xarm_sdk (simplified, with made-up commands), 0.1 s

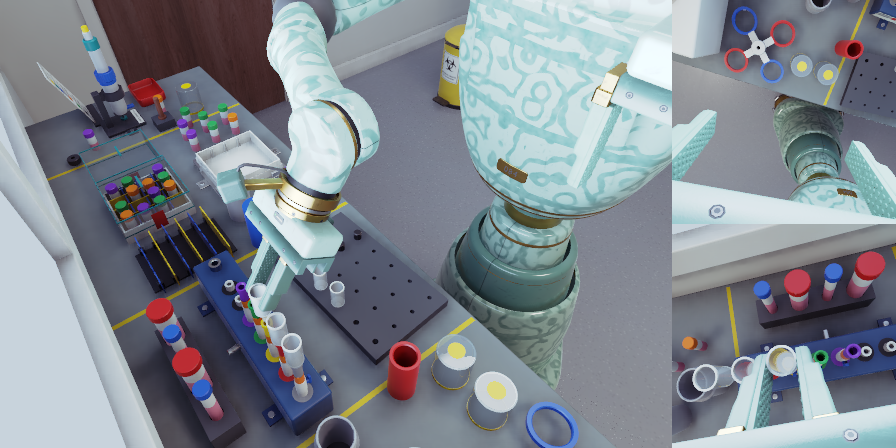R 644 -18 203, 54 -4 -84, -7 -100 0, 21. L 445 258 410, 0 0 -100, 0 -100 0, 110. Base. Camera 768 296 657, -41 -55 -73, -77 64 -4
right.set_servo_cartesian([644.3, -17.6, 203.1, 180.0, -32.9, -4.0])
right.set_gripper_position(164)
left.set_servo_cartesian([444.6, 257.7, 410.3, 180.0, 0.0, 0.0])
left.set_gripper_position(850)
base.move(0.0, 0.0, 0.0)

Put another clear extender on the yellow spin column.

right.set_servo_cartesian([644.3, -17.5, 197.5, 179.9, -32.9, -4.0])
right.set_gripper_position(134)
left.set_servo_cartesian([444.7, 257.6, 410.2, 180.0, 0.0, 0.0])
base.move(0.0, 0.1, 0.0)
